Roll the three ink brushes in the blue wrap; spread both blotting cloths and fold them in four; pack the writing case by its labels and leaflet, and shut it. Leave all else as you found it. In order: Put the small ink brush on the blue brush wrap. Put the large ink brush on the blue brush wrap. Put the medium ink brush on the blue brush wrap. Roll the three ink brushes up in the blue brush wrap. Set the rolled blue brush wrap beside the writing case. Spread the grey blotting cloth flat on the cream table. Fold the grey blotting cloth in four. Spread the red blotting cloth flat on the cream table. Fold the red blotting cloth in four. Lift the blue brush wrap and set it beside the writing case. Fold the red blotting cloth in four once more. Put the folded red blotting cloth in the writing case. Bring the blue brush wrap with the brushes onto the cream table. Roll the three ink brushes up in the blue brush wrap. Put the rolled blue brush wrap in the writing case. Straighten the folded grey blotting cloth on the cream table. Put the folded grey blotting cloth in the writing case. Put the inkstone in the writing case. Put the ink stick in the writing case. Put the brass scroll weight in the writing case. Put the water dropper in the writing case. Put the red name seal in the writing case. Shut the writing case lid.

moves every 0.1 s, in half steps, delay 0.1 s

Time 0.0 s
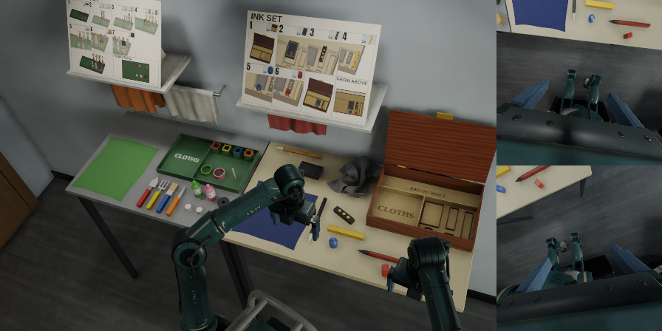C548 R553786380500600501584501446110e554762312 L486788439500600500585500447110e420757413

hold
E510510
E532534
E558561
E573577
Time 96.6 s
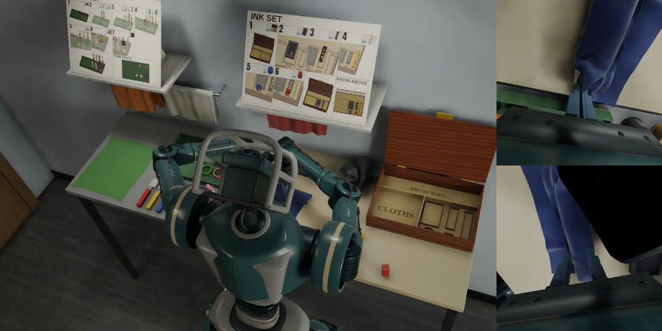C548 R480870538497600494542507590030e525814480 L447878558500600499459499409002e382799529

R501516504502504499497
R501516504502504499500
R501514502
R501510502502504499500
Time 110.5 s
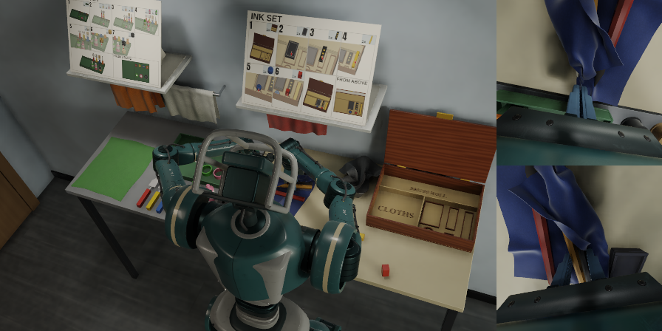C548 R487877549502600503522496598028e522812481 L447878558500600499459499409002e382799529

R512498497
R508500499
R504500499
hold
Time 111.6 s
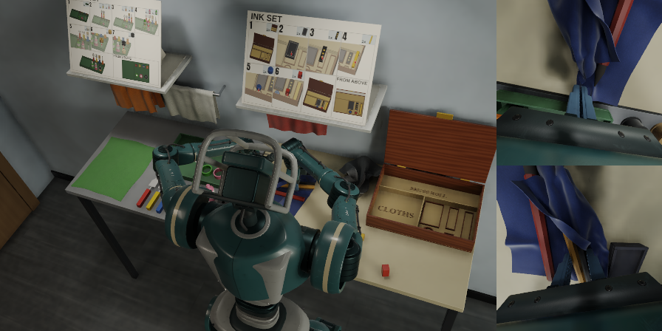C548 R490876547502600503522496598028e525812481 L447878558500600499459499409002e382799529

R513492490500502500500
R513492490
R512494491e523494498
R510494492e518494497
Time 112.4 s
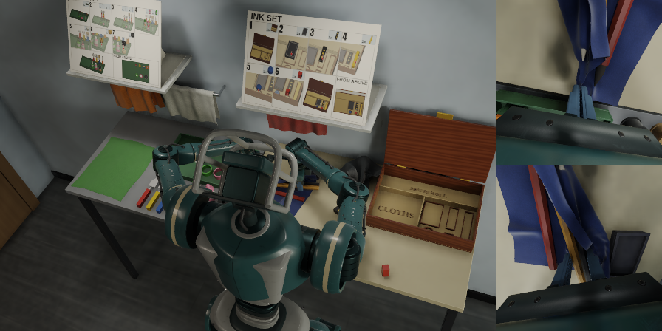C548 R493875545502600503523496597028e531812479 L447878558500600499459499409002e382798529

hold
hold
hold
hold
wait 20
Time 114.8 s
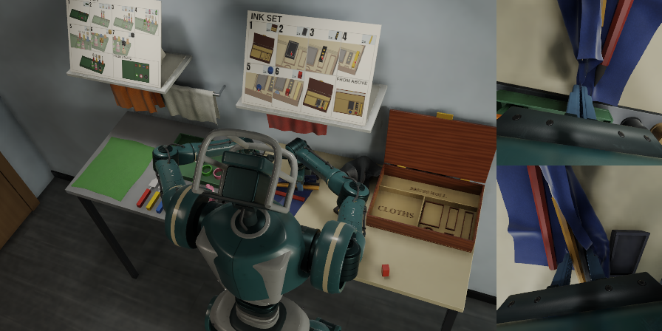C548 R493874545502600503523496597028e531812479 L447878558500600499459499409002e382798529

hold
hold
hold
hold
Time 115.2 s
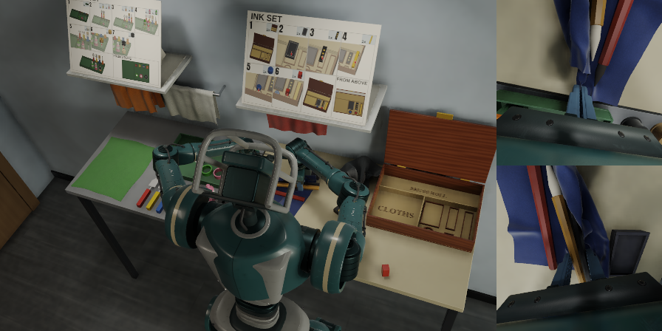C548 R493874545502600503523496597028e531812479 L447878558500600499459499409002e382798529

hold
hold
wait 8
R505498492
R512494482498500501500
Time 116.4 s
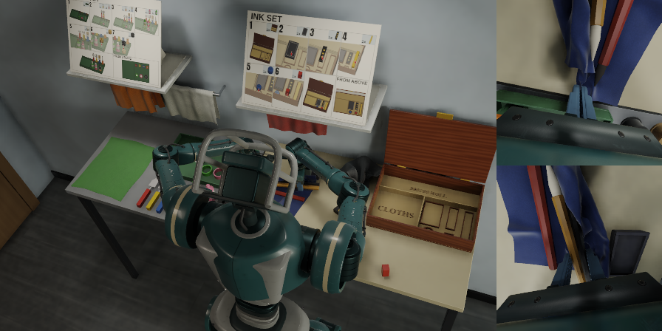C548 R493874545502600503523496597028e532812479 L447878558500600499459499409002e382798529

R519492477
R518492476498502501500
R520492473498502501500
R519490471498502501500
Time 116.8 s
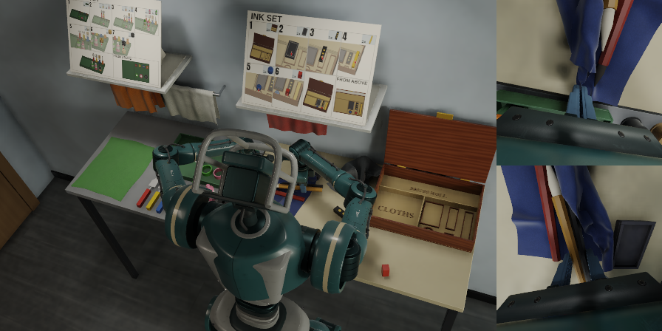C548 R497873540501600503524497597028e539813476 L447878558500600499459499409002e382798529

R517488466498504501500
R513488461498506501500
R512486454496510501500
R512484453496512501500
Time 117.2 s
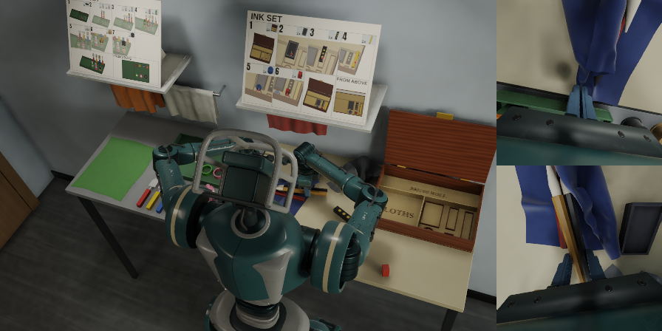C548 R500871533501600502527498596028e547815472 L447878558500600499459499409002e382798529

R509484451498512501500
R506486455498512501500
R505488464498510501500
R504490473498508501500
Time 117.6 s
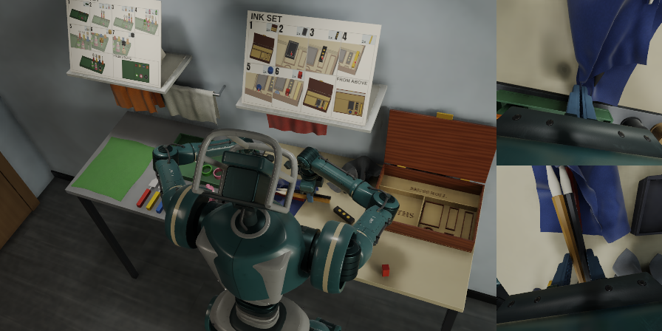C548 R502867523500600500536500593028e553816467 L447878558500600499459499409002e382798529

hold
R500498496
hold
hold
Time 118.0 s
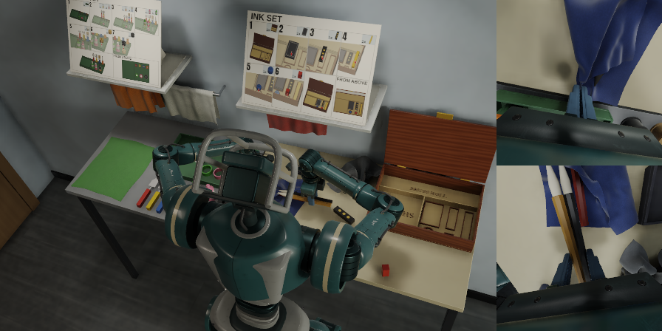C548 R502866521500600500538500592028e554816466 L447878558500600499459499409002e382798529

hold
hold
hold
R500500500
hold
L500500500500500500528
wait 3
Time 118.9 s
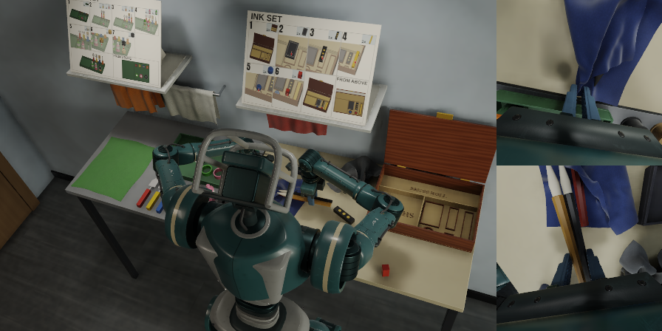C548 R502866521500600500538500592028e554816466 L447878558500600499459499409020e382798529

hold
hold
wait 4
L502488499
L504476499500500500503
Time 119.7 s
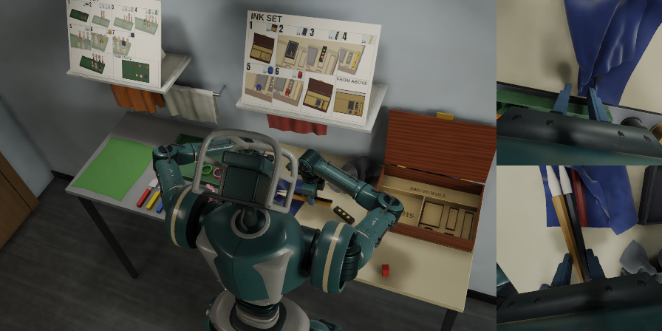C548 R502866521500600500538500592028e554816466 L447877558500600499459499409030e382798529

L506466498
L505462496
L507458497
L506460498
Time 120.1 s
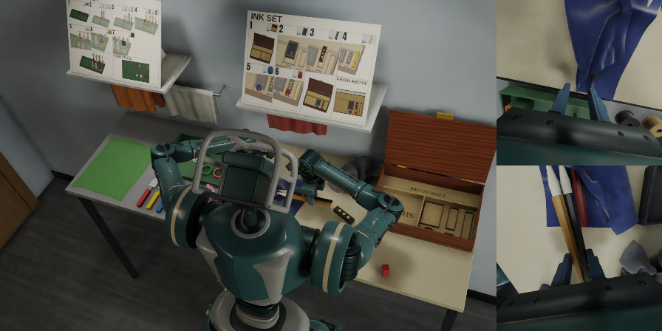C548 R502866521500600500538500592028e554816466 L448869558500600499459499409033e382795529

L503468497500500500500
L504476499500500500503
L502488499
L502496499
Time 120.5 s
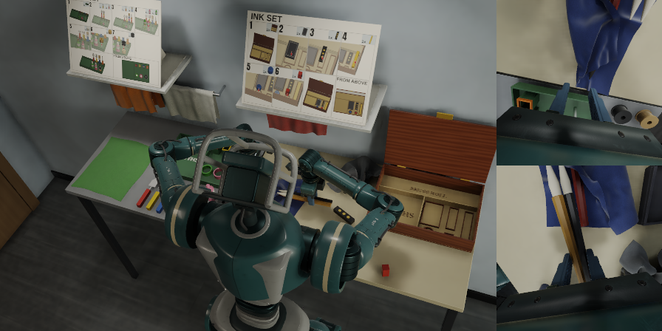C548 R502866521500600500538500592028e554816466 L449864558500600500459499409036e381794529

hold
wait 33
L507504484502500499497
L513510467502500499494e500500500
L519516450502500499500e500502500
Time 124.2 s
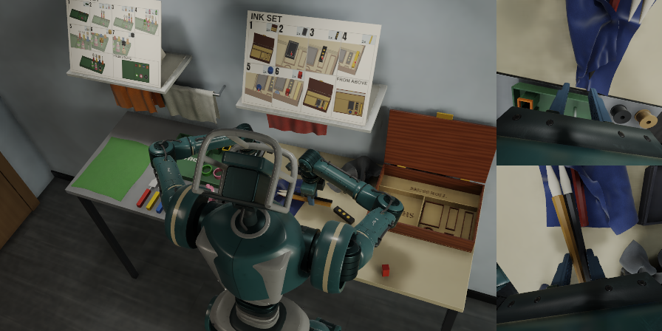C548 R502866521500600500538500592028e554816466 L450865555500600500459500409032e381794529

L523518444504500499497e504508500
L524520441e504510500
L522520446502500499500
L517520455
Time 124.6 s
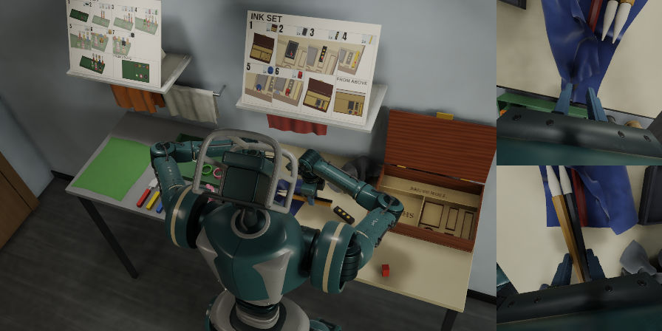C548 R502866521500600500538500592028e554816466 L454868544501600502459502409027e383795529

L513520467
L507522480
L505526490499500498500
L502526495
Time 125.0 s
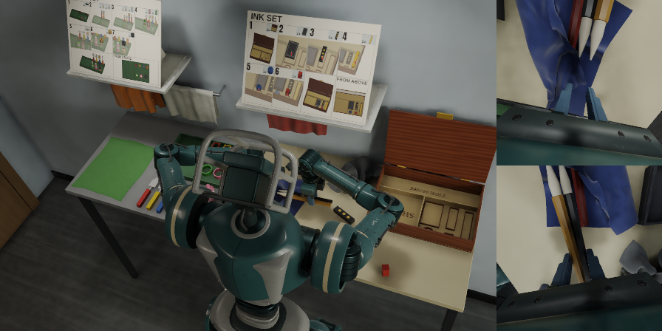C548 R502866521500600500538500592028e554816466 L457873538501600502459503409027e384798529

L501526497
L501522497
L500518500
hold
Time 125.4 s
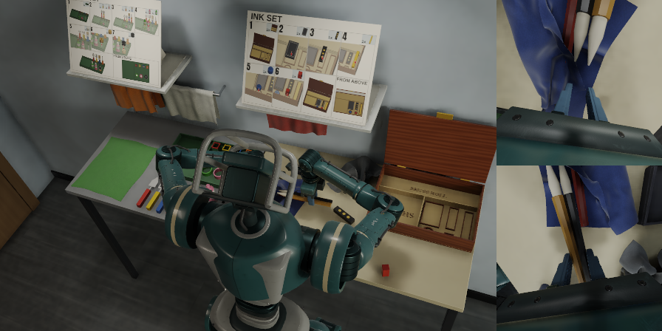C548 R502866521500600500538500592028e554816466 L457878537502600502459503409027e385800529

hold
L499502498500500500497
hold
hold
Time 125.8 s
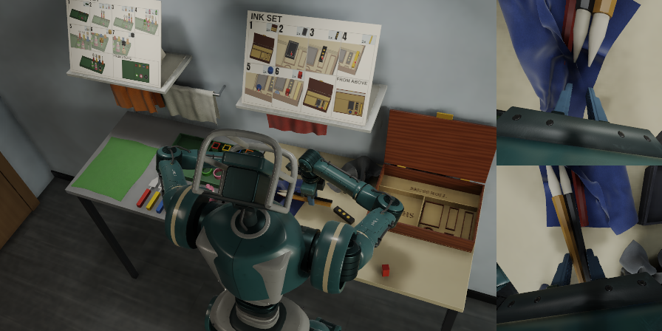C548 R502866521500600500538500592028e554816466 L457878537502600502459503409024e385801529

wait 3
L500502500500500500503
L500502500500500500503
hold
L500502500500500500492
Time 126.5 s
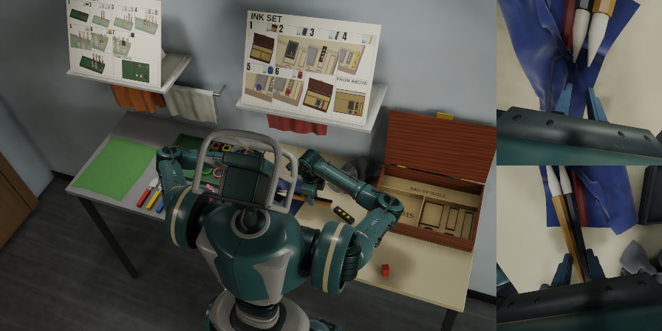C548 R502866521500600500538500592028e554816466 L457878537502600502459503409027e385801529

L499502498
L499500496500500500495
L498502494
L498502494500500500496
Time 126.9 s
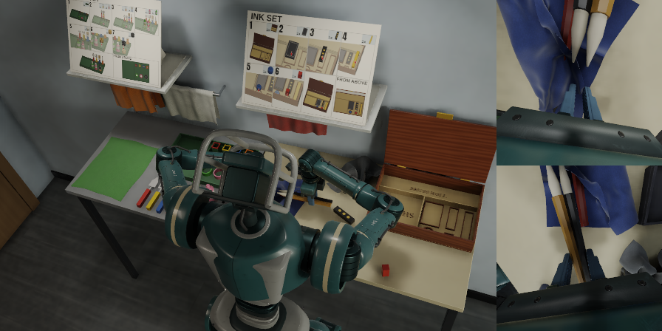C548 R502866521500600500538500592028e554816466 L457878537501600502459503409014e384801529

L498500494
L496500495500500500495
L496500495500500500495
L498502494
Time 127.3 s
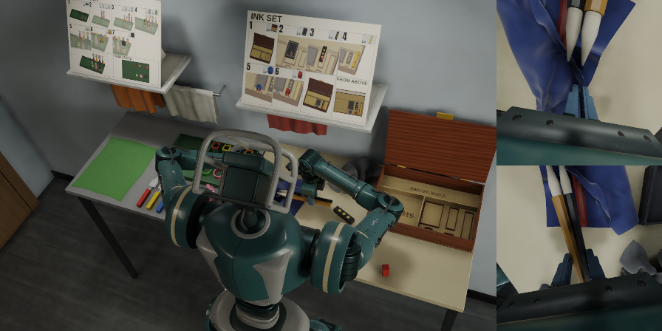C548 R502866521500600500538500592028e554816466 L456878536501600502459503409002e384801529

L499502496
L499500496
hold
hold
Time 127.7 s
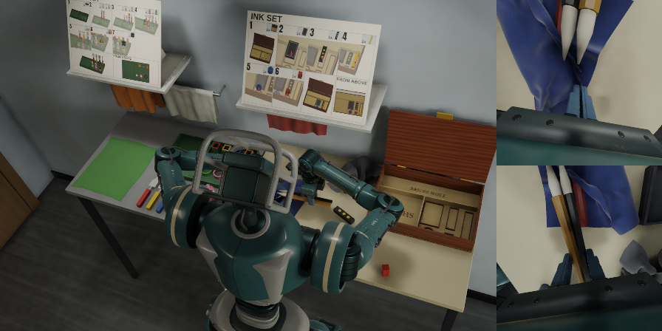C548 R502866521500600500538500592028e554816466 L456878535502600502459503409002e383801529

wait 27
L499494503
L498484507
L499476513
L498472516
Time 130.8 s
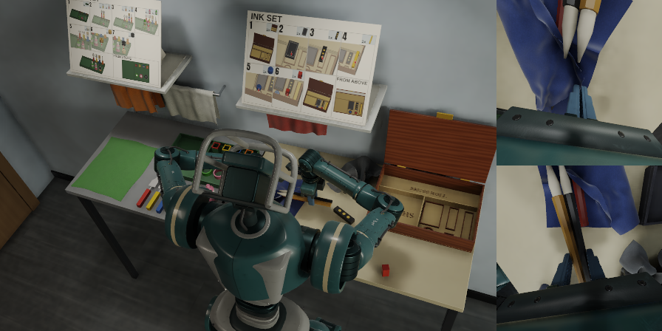C548 R502866521500600500538500592028e554816466 L456876536501600502459503409002e383799529

L497470519
L497470520
L499472520
L498476522
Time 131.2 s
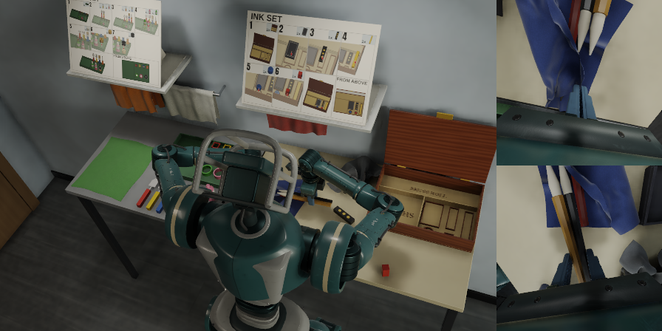C548 R502866521500600500538500592028e554816466 L455870540502600502459503409002e382797529

L498478527502500499500
L499480530
L500480534502500499500
L501480540502500499500e504482505
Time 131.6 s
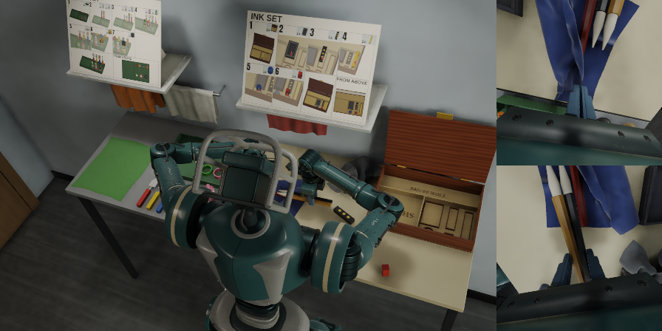C548 R502866521500600500538500592028e554816466 L455866545502600503459504409002e382795529

Re503494501 L500482545504500499500
L503484546504500499500
L504486548506500498500
L504488550506500498500
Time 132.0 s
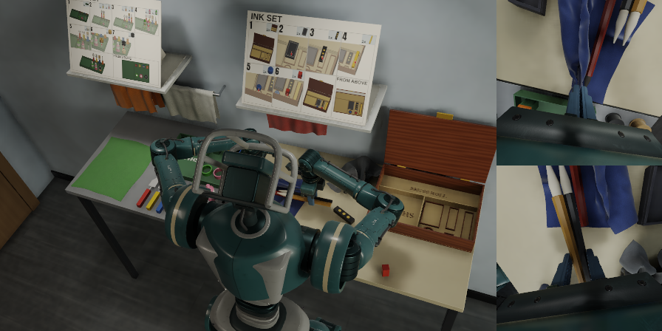C548 R502866521500600500538500592028e554816466 L455862555503600505459506409002e383792530

L506490549506500498500
L506494547506500498500
L507502546506500498500
L509510550507500497500
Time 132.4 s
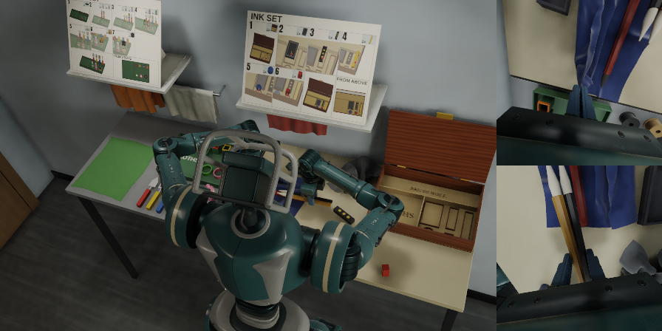C548 R502866521500600500538500592028e554816466 L456860565504599509459510409002e386792531

L512522553507500497500
L513528555509500496500
L513532551509500496500
L512530547509500496500
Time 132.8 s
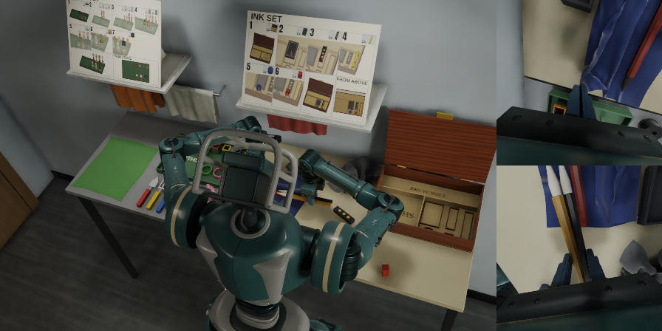C548 R502866521500600500538500592028e554816466 L459865576506599514459516410002e392795532

L509526539507500497500
L507520529
L504510516504500499500
hold
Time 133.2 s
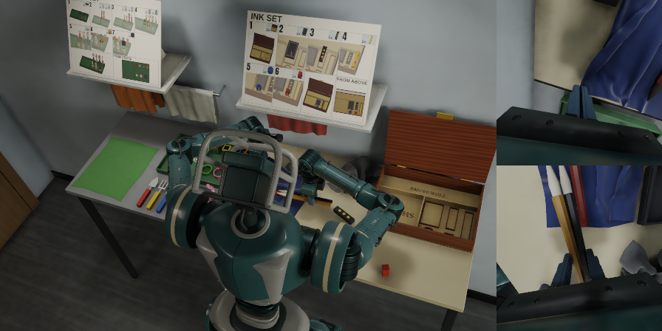C548 R502866521500600500538500592028e554816466 L461870583508598518459520411002e396798532

hold
hold
hold
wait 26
R489504515 L500510506
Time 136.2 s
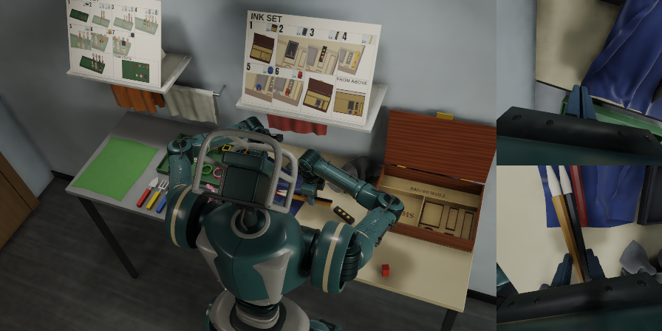C548 R502866521500600500538500592028e554816466 L461870583508598519460521411002e395798532

R476506531500502500500 L501518513
R466508545 L500526517
R463508549500502500500 L498526518
R467508543 L500524515
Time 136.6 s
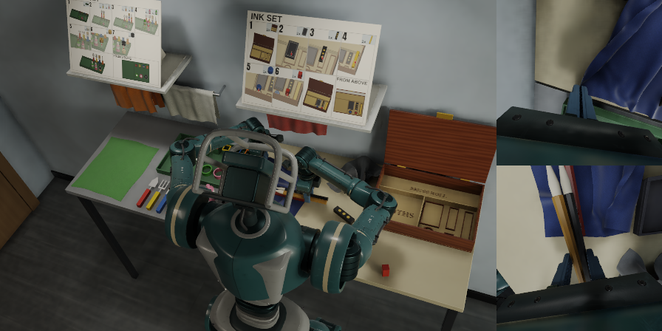C548 R497868527500600499539501592028e546815472 L461874586508598519459521411002e398800532

R474506534503502501500 L501518513
R486504518 L500510506
R496500506500502500500
hold
